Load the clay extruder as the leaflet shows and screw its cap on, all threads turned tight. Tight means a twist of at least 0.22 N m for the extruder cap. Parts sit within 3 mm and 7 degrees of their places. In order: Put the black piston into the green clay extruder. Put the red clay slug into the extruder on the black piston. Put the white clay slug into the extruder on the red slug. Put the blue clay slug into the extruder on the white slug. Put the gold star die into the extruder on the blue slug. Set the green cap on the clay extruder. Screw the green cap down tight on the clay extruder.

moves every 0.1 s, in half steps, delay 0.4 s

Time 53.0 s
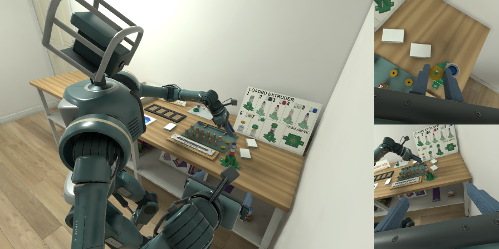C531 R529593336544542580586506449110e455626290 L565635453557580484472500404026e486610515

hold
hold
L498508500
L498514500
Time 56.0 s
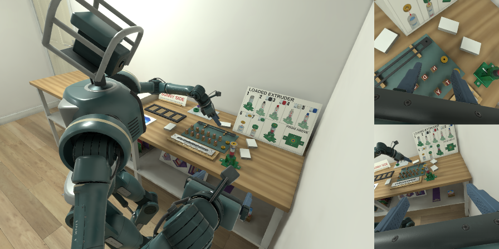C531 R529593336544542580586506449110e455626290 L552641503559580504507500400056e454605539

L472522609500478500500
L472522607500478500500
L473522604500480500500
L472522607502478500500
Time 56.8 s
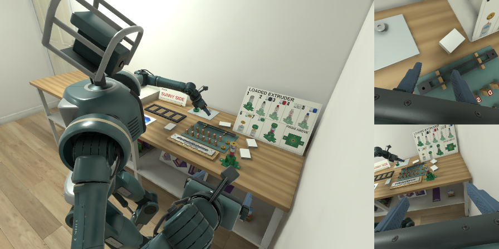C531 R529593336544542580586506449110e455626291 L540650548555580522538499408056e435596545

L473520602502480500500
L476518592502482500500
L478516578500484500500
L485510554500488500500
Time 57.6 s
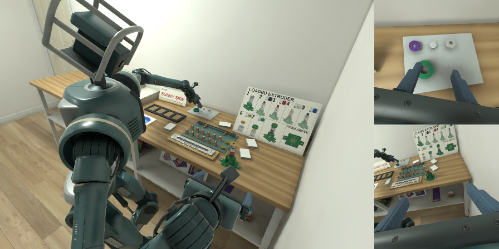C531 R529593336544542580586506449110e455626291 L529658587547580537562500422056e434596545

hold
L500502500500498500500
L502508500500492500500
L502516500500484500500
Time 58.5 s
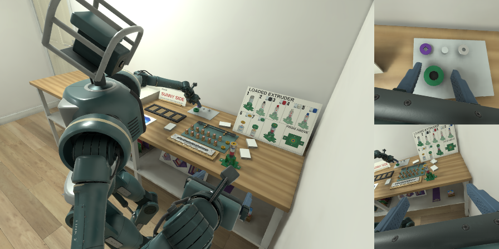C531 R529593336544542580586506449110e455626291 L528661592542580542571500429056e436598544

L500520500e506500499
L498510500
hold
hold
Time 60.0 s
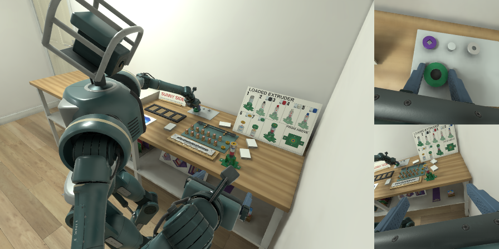C531 R529593336544542580586506449110e455626290 L528668592538580546577500436044e439602543

L511436460500506500500
L517446433500510500500
L525466412500512500500
L529476399500514500500
L529478397498514500500
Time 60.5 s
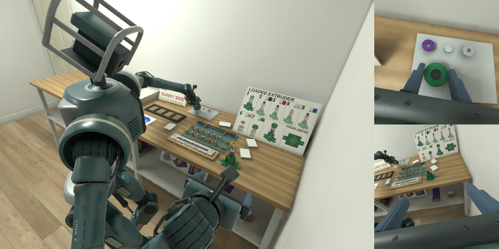C531 R529593336544542580586506449110e455626290 L528662590538580546577500436044e438599544

L529478397498514500500
L531480395500514500500
L529478395500514500500
L529478397500516500500
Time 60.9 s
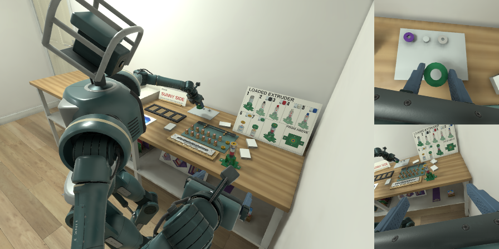C531 R529593336544542580586506449110e455626290 L533653573542580543571500430044e436596545

L529478397500516500500
L529478395500514500500
L529478395500514500500e550516483
L529478395500514500500
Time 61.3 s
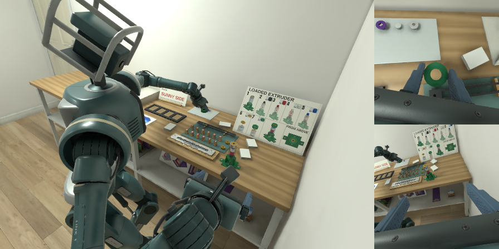C531 R529593336544542580586506449110e455626290 L539648551546580538563500423044e440599544

L527478398498514500500
L527480398498514500500
L527478396500516500500
L528478393500516500500
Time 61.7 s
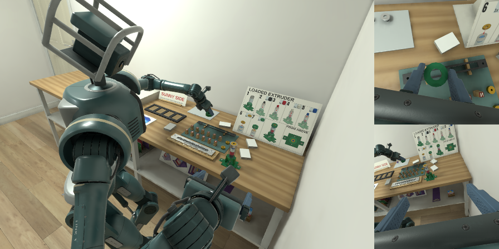C531 R529593336544542580586506449110e455626291 L546643526550580532554501416044e452604540

L529478395500514498500
L527478398500514498500
L527478398500514500500
L527478398500514500500
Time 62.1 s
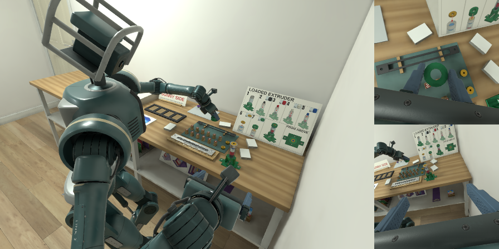C531 R529593336544542580586506449110e455626291 L552639504553581526544500410044e465608533

L527482396500514500500
L525488400500514500500
L524494406500514500500
L523502414500512498500
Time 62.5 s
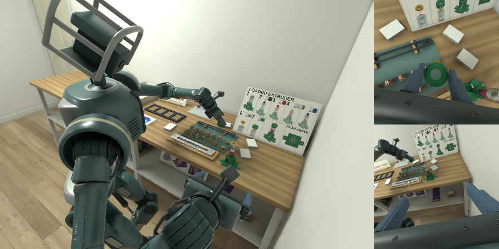C531 R529593336544542580586506449110e455626291 L558634482556580521535500406044e480610522

L520512423500512498500
L517516431500510500500
L514512450498508500500
L508508469
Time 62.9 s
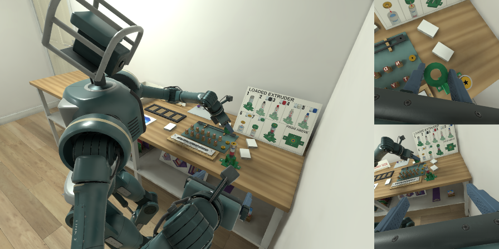C531 R529593336544542580586506449110e455626291 L563632462557581515525500403044e490610509

L502504488
hold
L500500500
hold
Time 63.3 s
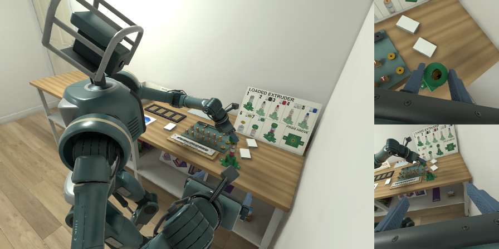C531 R529593336544542580586506449110e455626291 L566635449558580511519500402044e494611502

L500500500502500500500
L498504500503500494500
L494506499502500488500
L494510499502500484500
L496510499502500484500e490506513
L498508500e493504509
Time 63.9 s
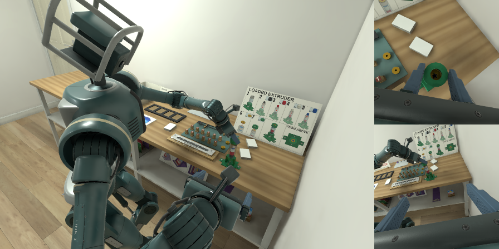C531 R529593336544542580586506449110e455626291 L567635448559580511519500402044e494612501

L500504500e499500504
L502504500500500502500
L506502501501500504500
L506504501499500510500
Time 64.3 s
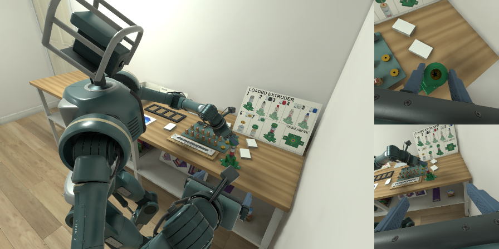C531 R529593336544542580586506449110e455626291 L566637447567574513519500402044e492614503

L504506501496500515500
L502504500496500515500
L502504500499502510515
hold
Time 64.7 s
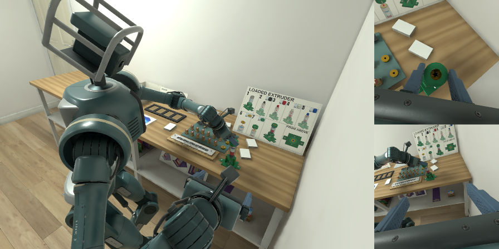C531 R529593336544542580586506449110e455626290 L566638448566574513519500402044e493613503

L500502500500500502500
hold
hold
hold
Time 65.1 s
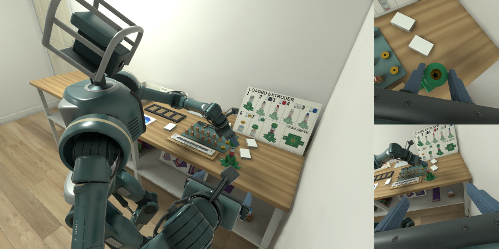C531 R529593336544542580586506449110e455626290 L567639448559580511518500402052e494612502

L498502500485482510500
L498502500471462524500
L496506501463444543500
L494508501463434555500
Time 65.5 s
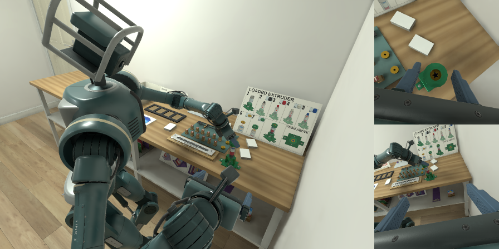C531 R529593336544542580586506449110e455626290 L567639448558580511518500402059e494612502

L492508499467424559500e533468441
L494506499475418554500e529462444
L496502501484416534500e520466465
L498502500490414517500
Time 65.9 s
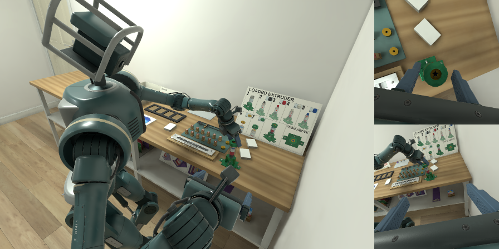C531 R529593336544542580586506449110e455626290 L566640448536593507548488413059e496612497

L498500502497416506500
L500500502498424500500e503492504
L500502500500434498500
L500500502500446500500
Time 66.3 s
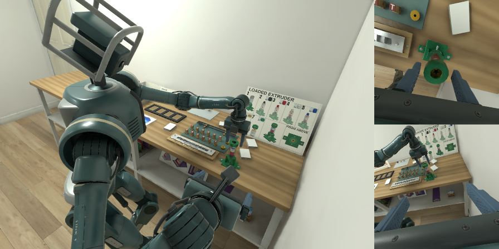C531 R529593336544542580586506449110e455626290 L565641447502600501591499458059e502606485

L500502500500468500500
hold
L500500500
hold
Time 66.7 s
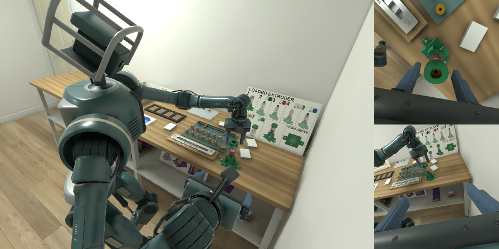C531 R529593336544542580586506449110e455626291 L565641447500600500599500513059e503605485

hold
L500500498
L497498496500500500474
hold
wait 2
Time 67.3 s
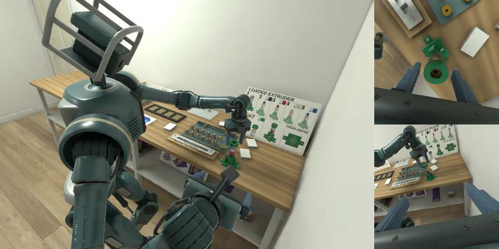C531 R529593336544542580586506449110e455626291 L565641447500600500598500518059e503605485

L498500498500508500500
L498500498500544502500
L498500498500584502500
L498502500502604502500
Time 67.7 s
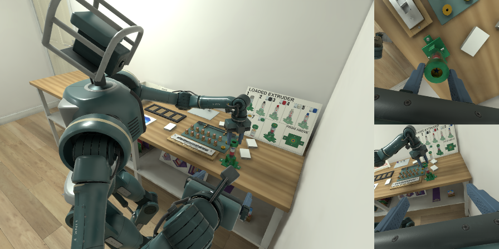C531 R529593336544542580586506449110e455626291 L565641447500600500598500518044e503605485

L500502500502608502500
L500502500502608502500
L500502498500608502500
L500502498502608502500
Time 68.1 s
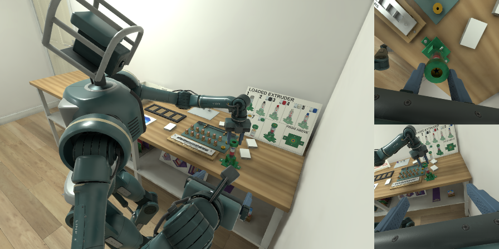C531 R529593336544542580586506449110e455626291 L564641447500600500599500488044e503604486

L500502500502608502500
L500502498502608502500
L500502498502608502500
L500502498502608502500
